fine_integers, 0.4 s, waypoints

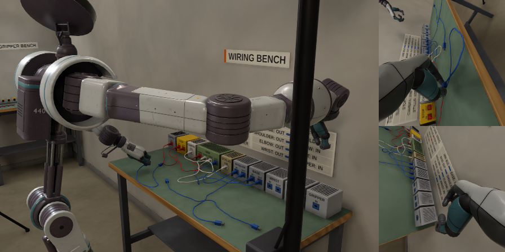R 762 -584 305, 15 -13 -98, 63 77 0, 14, tips 24 34 133, 26 83 136, 9 55 93. L 488 273 52, 65 24 -72, -37 93 -2, 1, tips 21 -43 152, 24 -74 154, 9 -56 79. Base. Camera -370 -1276 739, 58 77 -27, 80 -60 -2
76184,-58385,30548,9906,27801,-1004,1449,2390,3379,13334,2567,8278,13556,872,5458,9259,48758,27297,5210,-4539,23352,1589,126,2109,-4334,15240,2409,-7412,15403,892,-5587,7851,0,0,0

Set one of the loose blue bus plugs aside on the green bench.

76230,-58415,30481,9910,27809,-1010,1406,2390,3305,13335,2498,8210,13548,873,5460,9269,46533,30249,4376,-10087,21739,3939,28,2303,-5539,14856,2591,-6339,15102,886,-5594,7904,2,5,0
